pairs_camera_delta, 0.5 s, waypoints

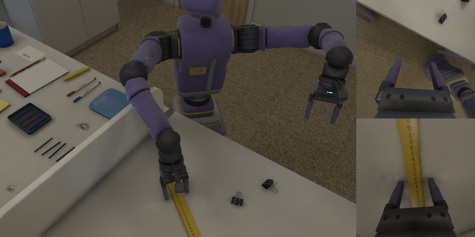R -6 215 915, 12 87 48, -93 26 -25, 53. L 420 -4 922, -13 92 37, -95 -22 21, 62. Camera 819, 0 -70 -72

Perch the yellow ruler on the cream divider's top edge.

R: position x=+0 y=+0 z=+1 rotation rx=-0.4 ry=-0.1 rz=+0.1 grip=-53 | L: position x=+0 y=+0 z=+0
